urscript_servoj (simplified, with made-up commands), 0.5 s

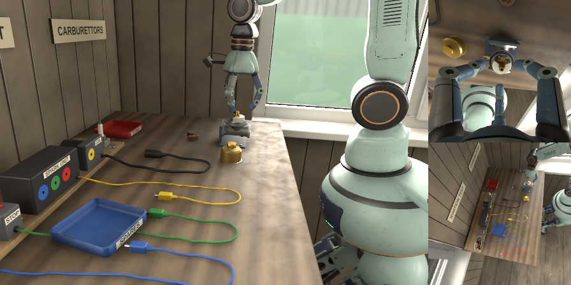R joints 24 -9 125 6 54 95, 286 -125 114, 0 0 -100, -53 -85 0, 57, tips 0 -37 146, 31 18 146, -31 18 146. Torso joints 179. Base. Camera 403 728 325, -6 -93 -36, -100 5 4
servoj([0.4210, -0.1534, 2.1809, 0.0990, 0.9417, 1.6525])
rq_move(153)
set_thumb([0.000, -0.037, 0.146])
set_index([0.031, 0.018, 0.146])
set_middle([-0.031, 0.018, 0.146])
set_torso([0.179])
set_base([0.000, 0.000, 0.0000])

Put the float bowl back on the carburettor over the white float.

servoj([0.2043, -0.1902, 2.1726, 0.0552, 0.9745, 0.8464])
rq_move(147)
set_thumb([0.000, -0.038, 0.146])
set_index([0.033, 0.019, 0.146])
set_middle([-0.033, 0.019, 0.146])
